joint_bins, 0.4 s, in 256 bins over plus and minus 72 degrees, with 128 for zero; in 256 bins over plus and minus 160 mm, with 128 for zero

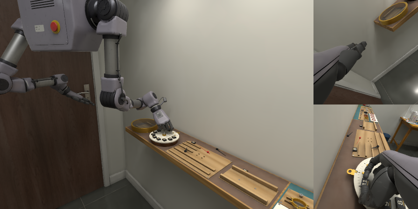R joints -8 -2 84 -39 -91 152, 311 -385 34, 30 -25 -92, -75 -66 -6, 7, tips 15 30 108, 22 59 110, 5 45 63, -12 43 56, -28 40 51. L joints -40 10 131 27 -58 -33, 241 239 108, 0 0 -100, -82 57 -1, 29, tips 56 -104 75, 30 -143 96, 5 -153 102, -20 -145 97, -44 -123 85. Torso joints 660. Base. Camera -602 -667 466, 89 36 -28, 37 -93 0

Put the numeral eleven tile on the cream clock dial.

128 128 126 128 130 130 0 128 128 128 128 128 128 128 128 128 128 128 128 128 128 128 128 128 128 128 128 128 77 128 128 128 128 128 128 128 128 128 128 128 128 128 128 128 128 128 128 128
